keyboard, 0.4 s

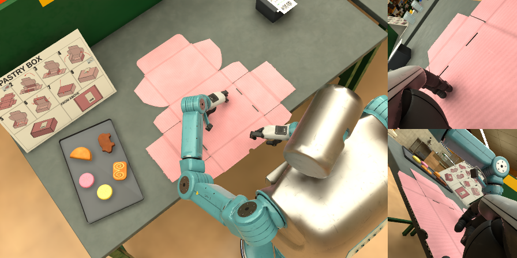R 148 1498 609, -43 90 8, -88 -44 16, 26, tips 16 18 107, 16 76 108, 6 44 74. L -15 1513 755, -8 99 12, -74 2 -67, 96, tips 15 13 123, 22 -106 124, 5 -106 125. Base. Camera 1527, -6 91 40, 100 6 0

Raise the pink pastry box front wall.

L> f6 index -1 0 -1 middle 0 -1 0
